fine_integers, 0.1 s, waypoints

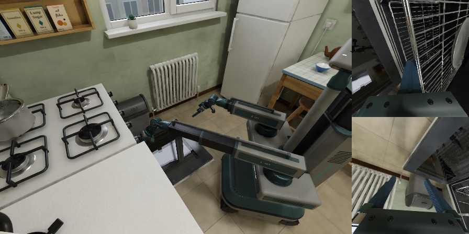R 564 -355 497, 53 -20 -82, 34 94 -1, 80. L 920 98 510, 53 36 -77, 63 44 64, 0. Camera 493 714 1441, 17 -71 -68, -98 -21 -2
56432,-35544,49743,4352,25051,-1432,8000,91994,9816,51017,12414,23818,8595,0

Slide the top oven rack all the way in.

56489,-35567,49731,4356,25064,-1437,8000,95233,13099,51031,12421,23815,8616,2
